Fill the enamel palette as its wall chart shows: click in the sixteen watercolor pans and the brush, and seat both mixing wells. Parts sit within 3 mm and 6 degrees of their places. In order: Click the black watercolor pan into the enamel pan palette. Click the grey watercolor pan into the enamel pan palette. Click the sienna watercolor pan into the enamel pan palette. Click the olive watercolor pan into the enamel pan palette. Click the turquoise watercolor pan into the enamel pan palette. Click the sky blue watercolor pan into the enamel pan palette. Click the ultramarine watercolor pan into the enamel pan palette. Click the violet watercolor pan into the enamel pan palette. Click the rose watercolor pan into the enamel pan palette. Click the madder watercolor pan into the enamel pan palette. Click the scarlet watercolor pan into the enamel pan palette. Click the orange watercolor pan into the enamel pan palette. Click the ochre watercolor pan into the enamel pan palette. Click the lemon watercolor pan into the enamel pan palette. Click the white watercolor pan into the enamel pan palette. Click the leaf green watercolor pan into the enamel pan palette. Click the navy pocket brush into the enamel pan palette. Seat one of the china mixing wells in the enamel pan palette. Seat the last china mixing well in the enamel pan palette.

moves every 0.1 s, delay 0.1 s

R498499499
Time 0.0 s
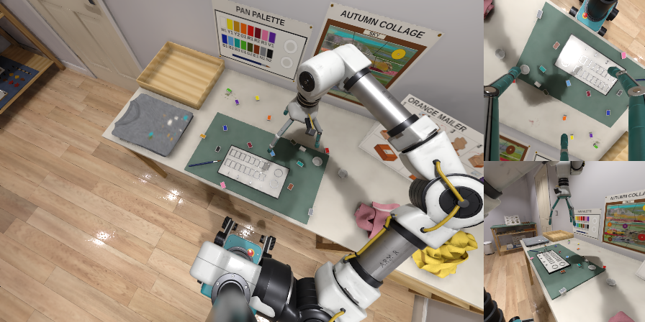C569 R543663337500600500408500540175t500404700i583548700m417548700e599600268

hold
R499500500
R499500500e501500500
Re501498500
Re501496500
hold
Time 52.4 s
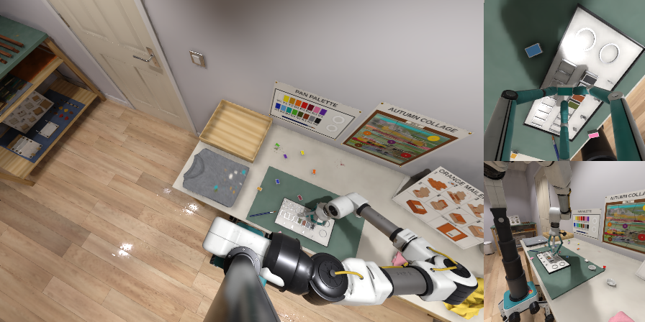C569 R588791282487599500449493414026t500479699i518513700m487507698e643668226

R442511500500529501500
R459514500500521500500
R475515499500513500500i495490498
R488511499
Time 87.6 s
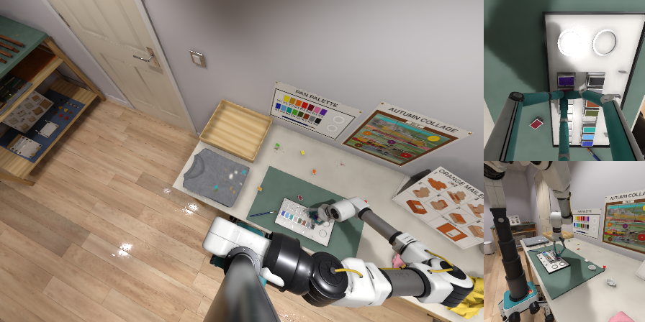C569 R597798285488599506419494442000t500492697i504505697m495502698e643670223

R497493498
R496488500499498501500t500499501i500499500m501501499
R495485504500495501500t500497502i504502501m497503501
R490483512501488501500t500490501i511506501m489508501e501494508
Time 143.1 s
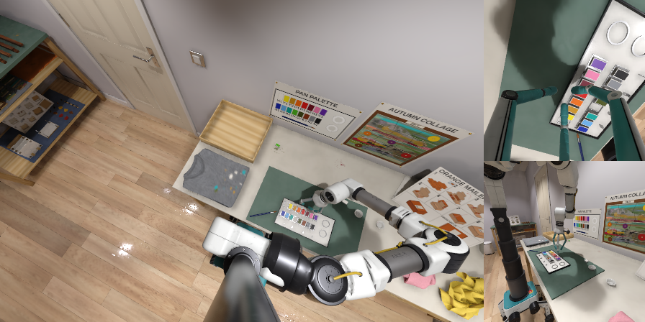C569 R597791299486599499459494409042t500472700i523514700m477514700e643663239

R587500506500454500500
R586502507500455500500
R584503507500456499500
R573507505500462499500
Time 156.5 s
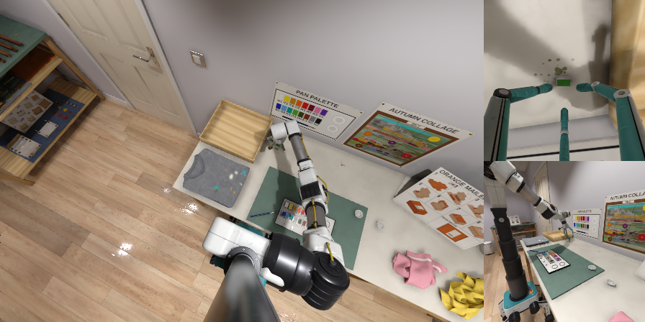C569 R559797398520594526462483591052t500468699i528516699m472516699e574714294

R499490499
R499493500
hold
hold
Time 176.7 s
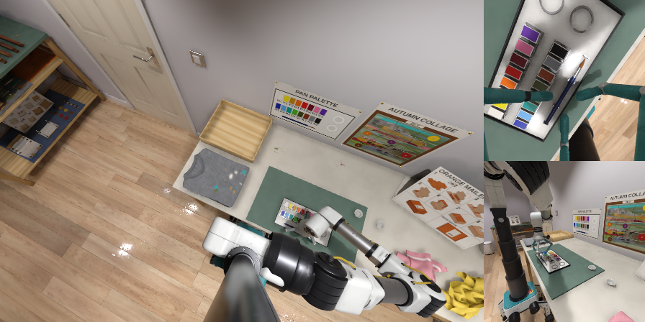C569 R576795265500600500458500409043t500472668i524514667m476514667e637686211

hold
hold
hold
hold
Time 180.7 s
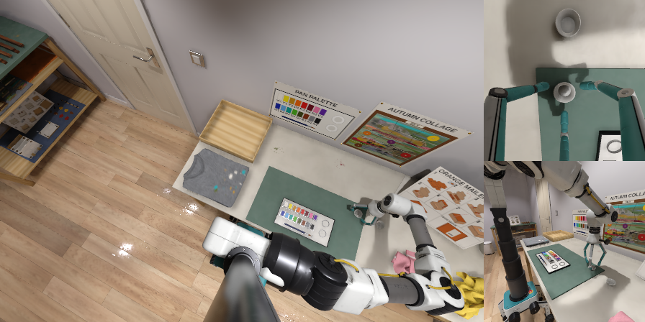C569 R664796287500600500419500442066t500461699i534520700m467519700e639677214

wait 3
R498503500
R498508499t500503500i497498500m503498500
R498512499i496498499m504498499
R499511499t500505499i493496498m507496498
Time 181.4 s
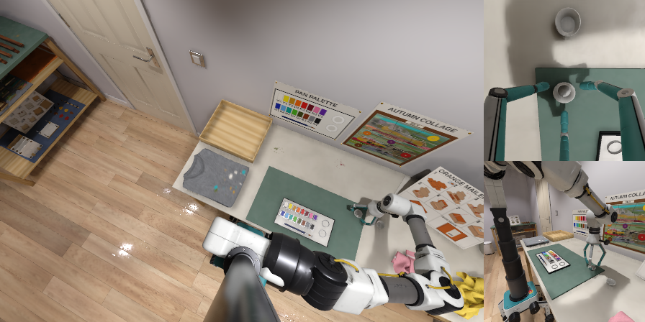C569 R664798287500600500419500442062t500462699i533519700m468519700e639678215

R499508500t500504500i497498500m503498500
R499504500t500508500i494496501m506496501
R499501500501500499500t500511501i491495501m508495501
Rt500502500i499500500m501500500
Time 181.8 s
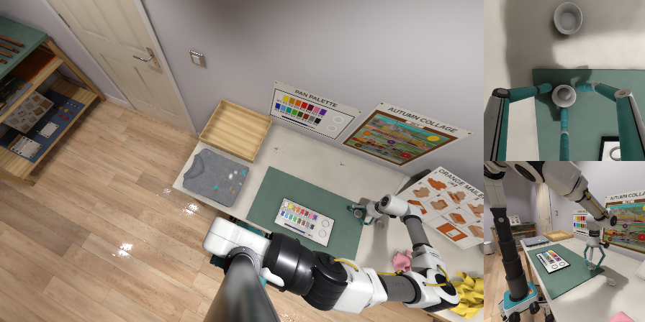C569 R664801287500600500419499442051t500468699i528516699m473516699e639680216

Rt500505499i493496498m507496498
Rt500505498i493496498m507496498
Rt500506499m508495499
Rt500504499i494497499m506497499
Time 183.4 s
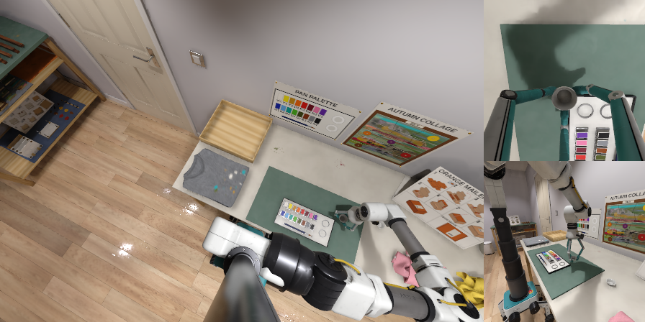C569 R632791278501600501419501442030t500478699i519511699m482510698e640668204

R459514489
R475515493499499501500
R488511496
R495506498
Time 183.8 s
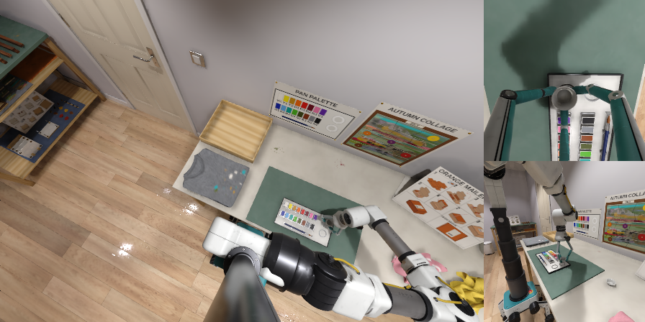C569 R617796273501600500419501441030t500478699i519511699m482510698e639672205

hold
hold
hold
R499502499498501498500
R500505500496501496500
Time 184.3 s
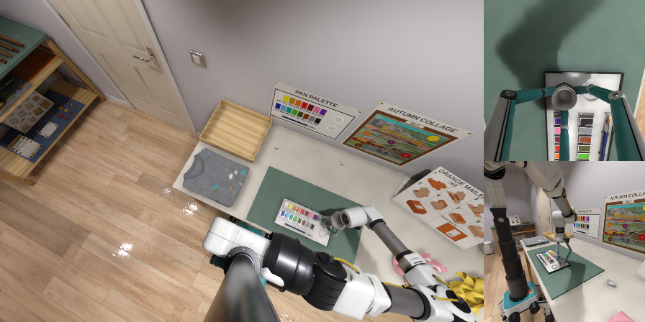C569 R616797273500600500419500441030t500478699i519511699m482510698e639673205

R499506500
R499505500i497497499m503498499
R499504499t500501500i499499500m501499500
R499503499t500499500i501500500m499500500
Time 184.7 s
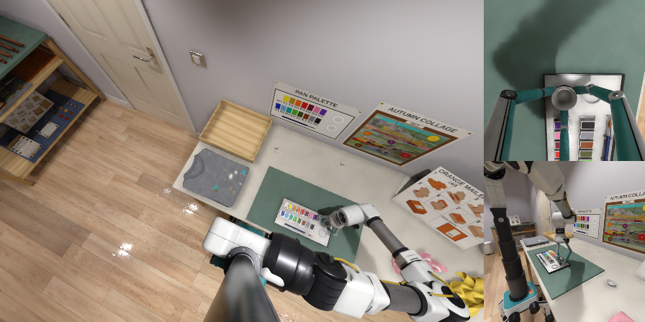C569 R616799273503600496419501442030t500478699i519511699m482510698e639675207

Rt500499500i501501500m499501500
R499499500t500498500i501501500m498501500
R499497500t500497500i502502500m497502501
R499495500t500494500i505503500m493504501
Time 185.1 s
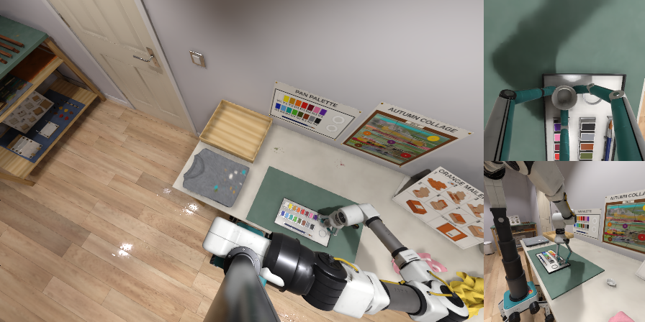C569 R617800273503600496419501442033t500476699i521512699m482511698e639676207

R498489500t500492500i507504500m489506501
R498485499
R498486499i504502500m496502500
Rt500499500
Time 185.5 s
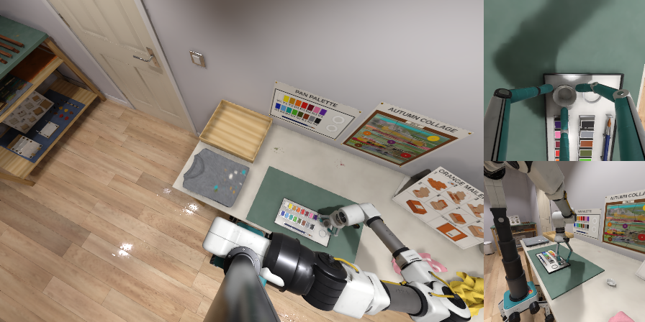C569 R617797273504600496419501442051t500468699i527516699m472516699e639674207

hold
hold
hold
R498503500502500501500
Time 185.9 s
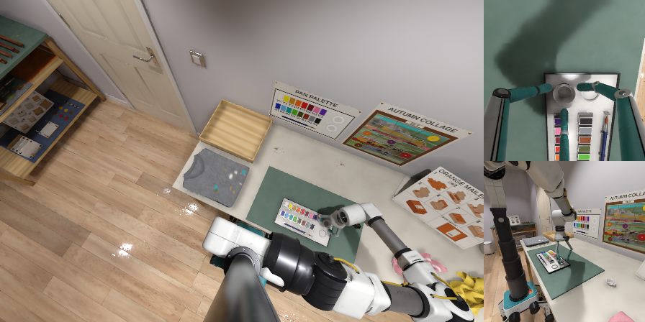C569 R616796273504600496419501442054t500467699i529516699m471517699e639673206

R498507500503500503500
R499509500503499503500
R499508500
R498506500502500501500
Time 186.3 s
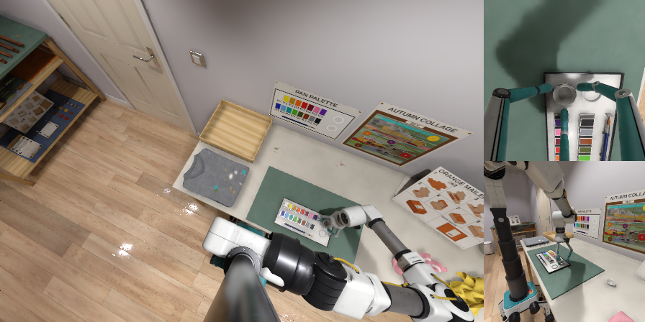C569 R616798273501600499419500441054t500467699i529517699m471517699e639673206

hold
hold
R499500499500500500500
hold
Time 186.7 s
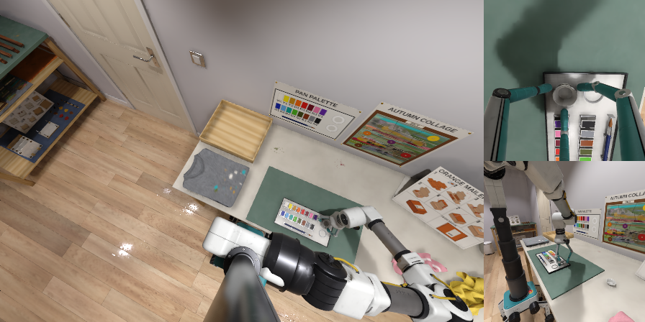C569 R616799273500600500419500441054t500467699i529517699m471517699e639674205

Rt500505500i496498500m504498500
Rt500511500i491495500m509495500
Ri490495500m510495500
Rt500503499i495497499m504497499
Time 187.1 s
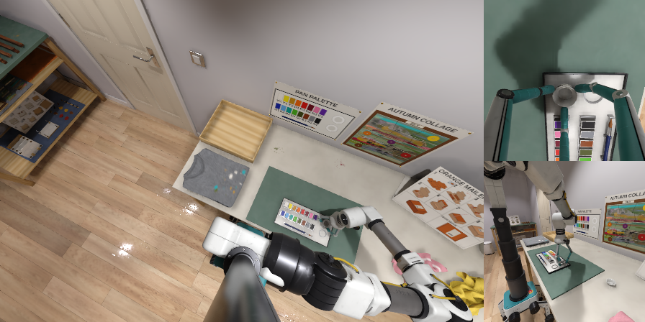C569 R616800273500600500419500441040t500475699i523513699m477513699e639674205

Rt500503498i494497498m505497498
Rt500505499i493496498m507496498
R499498500i494497499m506497499
R499496500
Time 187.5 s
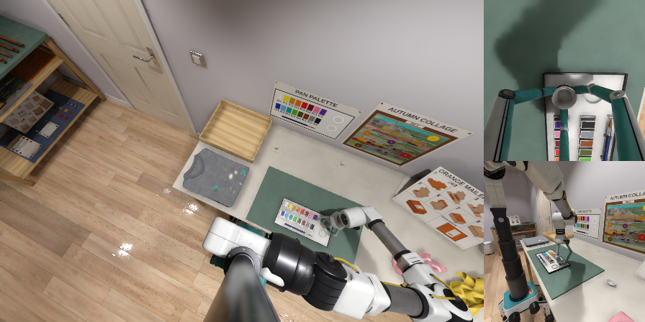C569 R616800273500600500419500441033t500478699i520512699m480511699e639674205

R499495500i494496499
R498493500m506497499
hold
hold
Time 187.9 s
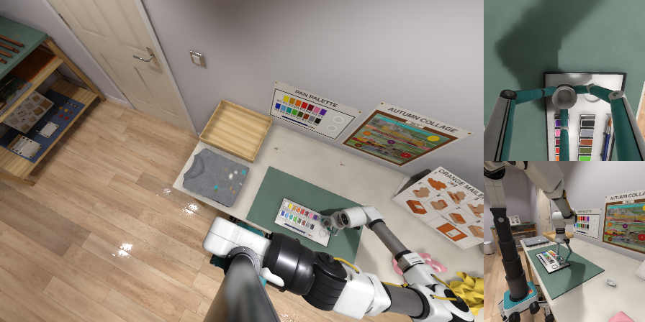C569 R616798273500600500419500441033t500478699i520511699m480511699e639673205

hold
R499498499
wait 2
R499502499
R499506499t500503499i496498499m504498499
R499507499t500501500i499499500m501499500
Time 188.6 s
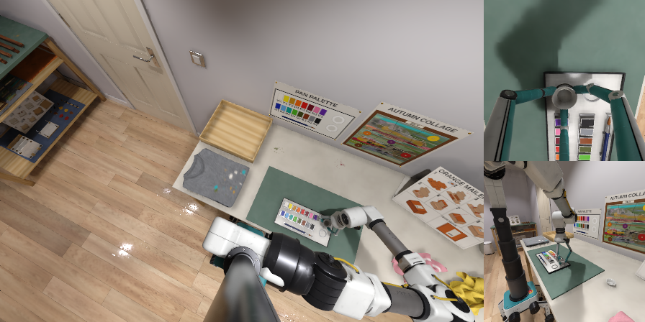C569 R616798273500600500419500441033t500478699i520511699m480511699e639673205

Rt500499500i501500500m499500500
Rt500498500i501501500m499501500
R498498500t500498500i502501500m498501500
R498496500t500497500i502501500m498501500
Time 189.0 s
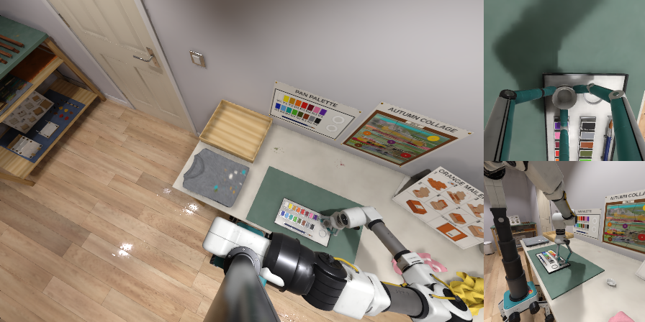C569 R616800273500600500419500441036t500476699i521512699m479512699e639674205

R498494500t500494500i505503500m495503500
R498489500t500492500i506504500m494504500
R498485500
R499487500
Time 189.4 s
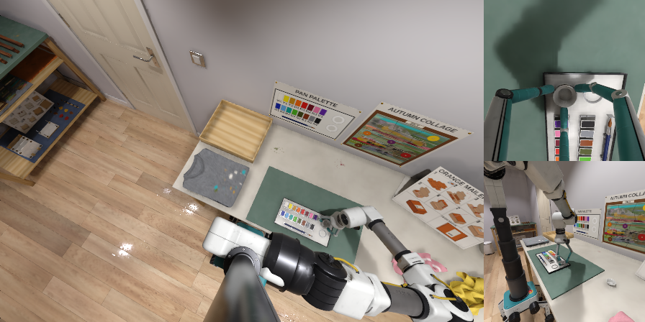C569 R616798273500600500419500441050t500469699i527515700m473515699e639673205

R499491499i501501500m499501500
hold
hold
R499499500
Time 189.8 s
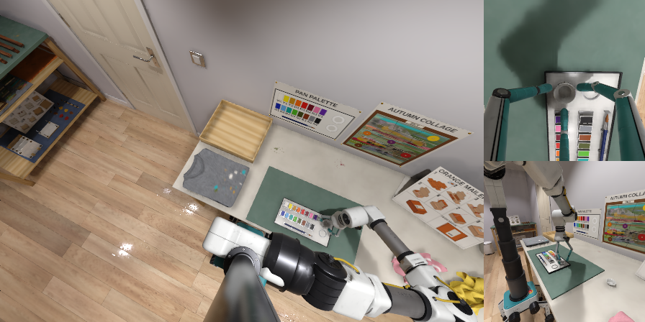C569 R616795273500600500419500441053t500467699i529516700m471517699e639672204

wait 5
R500495500t500494501i505503500m495503500
R503490500t500493501
R515485500500501500500t500495500
R530482499500502500500i502501500m498501500
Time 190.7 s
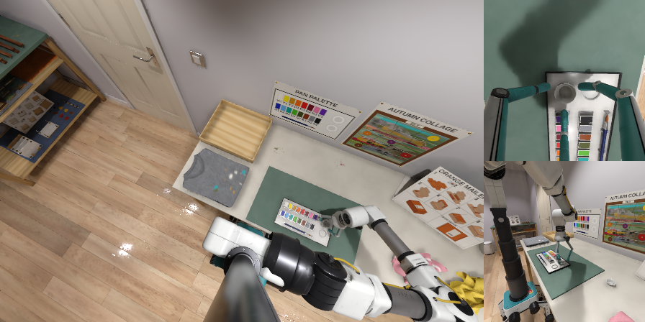C569 R617794273500600500419500441062t500462700i532519700m468519699e639671204

R550484499500503500500
R566488498500504500500
R577492499500505500500
R581494499500506500500
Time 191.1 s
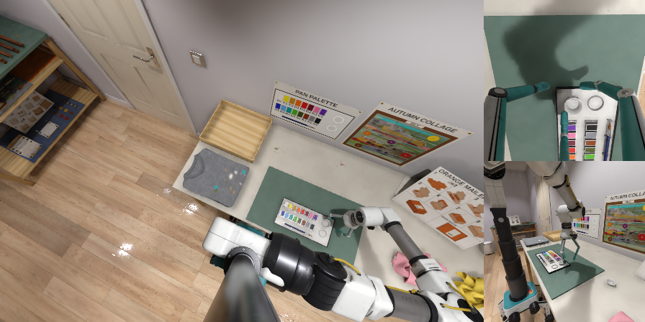C569 R631790273500600500417500444065t500461699i534519700m466519699e640666201

R583496499501506499500
R583498499501505499500
R583501499501505499500e502514516
R582504499500505499500
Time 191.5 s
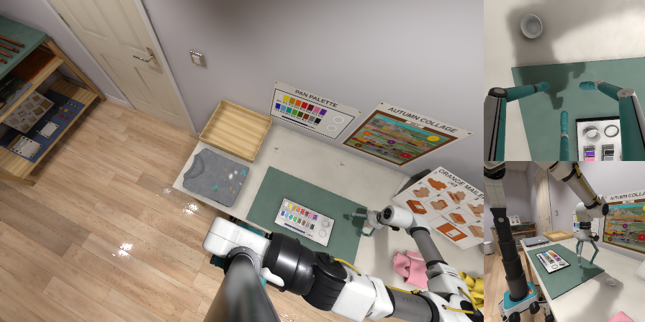C569 R659789273500600500414500449066t500461699i534519700m466519699e640665202

R576509498500505499500
R565514498500505499500
R545517498
R527515499
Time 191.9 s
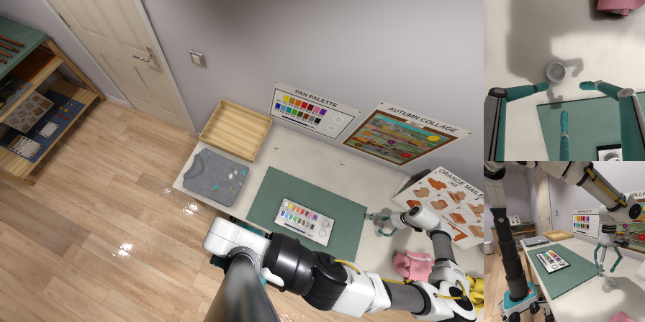C569 R685792273499600500411499454066t500461699i534519700m466519699e640673210

R512510499
hold
hold
hold
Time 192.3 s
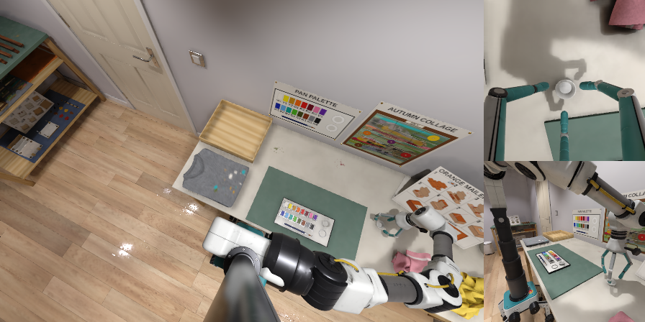C569 R692796273499600500410499456066t500461699i534519700m466519699e639678215

hold
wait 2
R498497499
hold
hold
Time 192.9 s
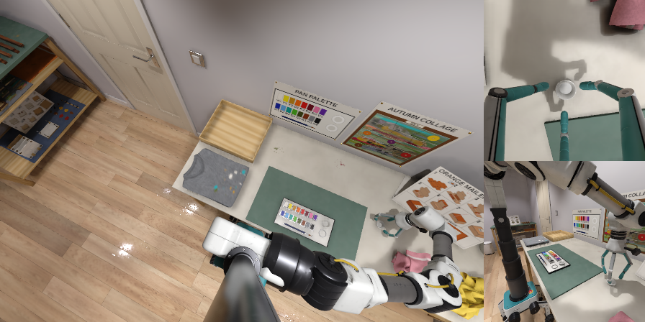C569 R693796273500600500410500456066t500461699i534519700m466519699e639678215

hold
R498506498
R499513497500501500500t500502500i497499500m502499500
R498518497t500503500i496498500m504498500
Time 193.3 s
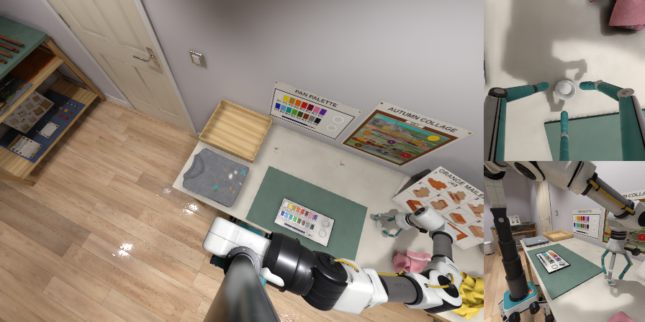C569 R693797273500600500410500456065t500461699i534519700m466519699e639678215

R499516498t500505499i493496499m507496499
R498512499t500504500i497498500m503498500
R498506499t500508500i494496500m506497500
R498502499t500510501i491495501m509495501
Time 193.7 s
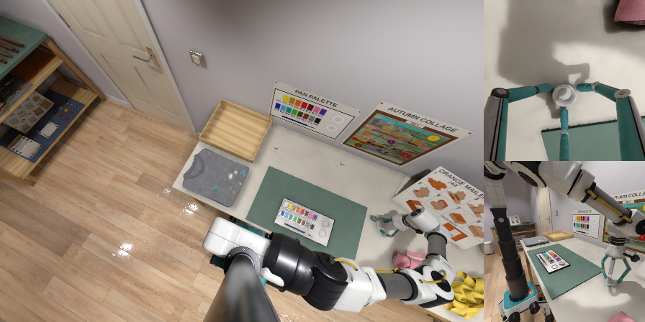C569 R693803272500600500410500456052t500468699i528516699m472516699e638682218

Rt500511500i491495500m509495500
Rt500504499i494497499m505497499
Rt500504499i494496498m506496498
Rt500506499i492495498m508495498
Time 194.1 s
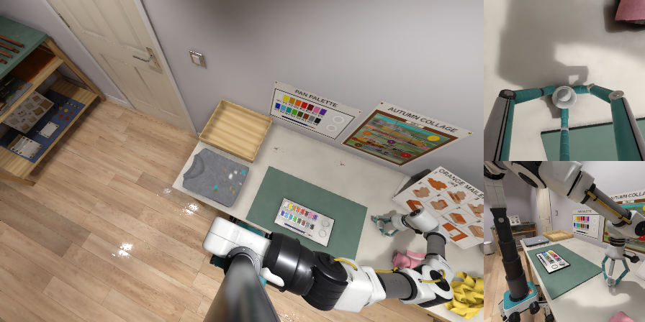C569 R693803272500600500410500456036t500475699i521512700m478513699e638683218

Rt500506499i494496498
R498494500i496498499
R498488500
R491479499m505496498
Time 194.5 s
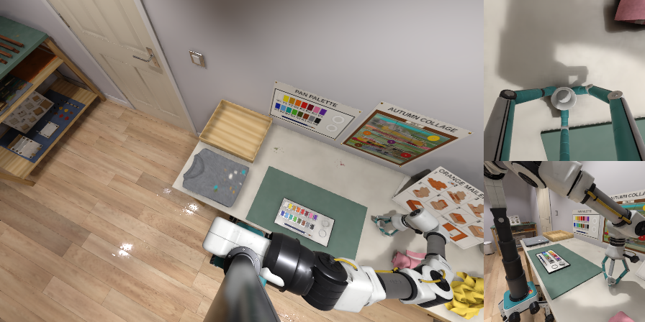C569 R692802272500600500410500456031t500477699i518510699m481512699e638682217

R480470497m505495498
R463466494
R444469491
R429477489
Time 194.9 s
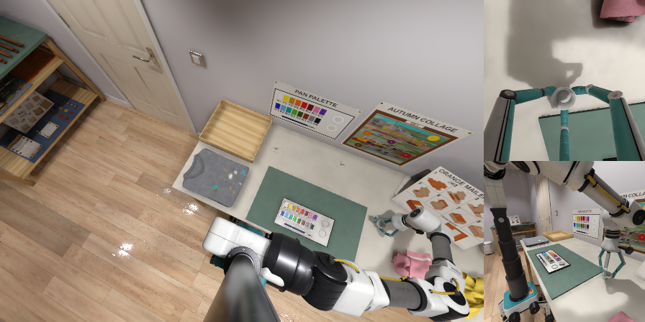C569 R685794271501600500410501456031t500477699i518510699m481511699e639675211

R419485488
R415491488
R414495488
R413498488
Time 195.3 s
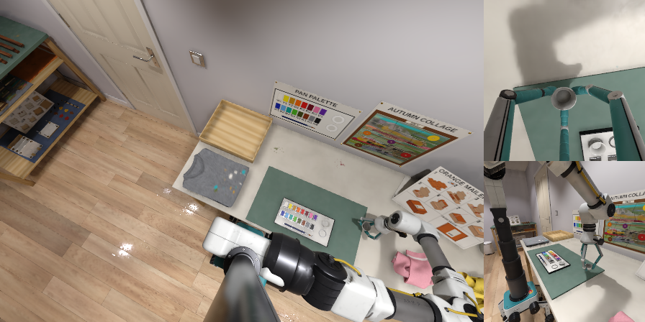C569 R656789267501600500410501456031t500477699i518510699m481511699e639661198

R414500488
R414502488
R416504488
R423507489
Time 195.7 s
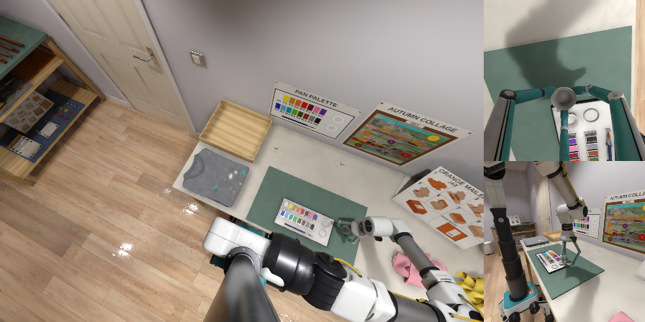C569 R628790263501600500410501456031t500477699i518510699m481511699e639659196

R435512491
R454514493
R472515496
R487511498
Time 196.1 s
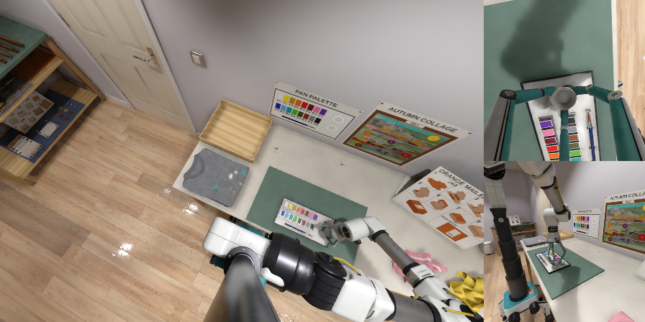C569 R611795260500600500410500456031t500477699i518510699m481511699e639665198

R494507499
hold
hold
hold
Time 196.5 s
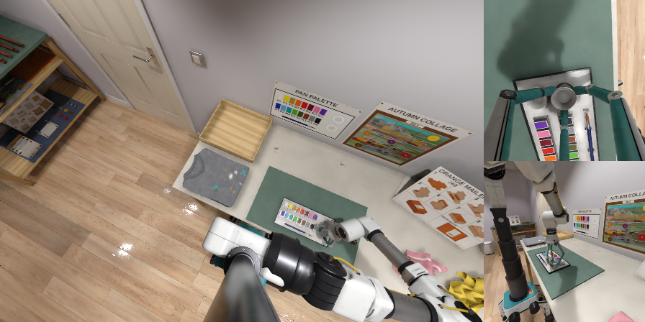C569 R610797260500600500410500456031t500477699i518510699m481511699e639666199

hold
hold
hold
R499499501
Ri497497499m505495498
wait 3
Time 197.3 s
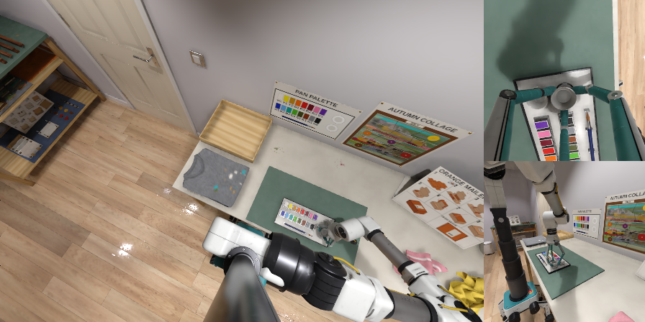C569 R610797261500600500410500456031t500477699i518510699m481511699e639667199

R498502498
R497505497
R497507497
R498507498i498499500m503496499
R499505499t500501500i499500500m501499500
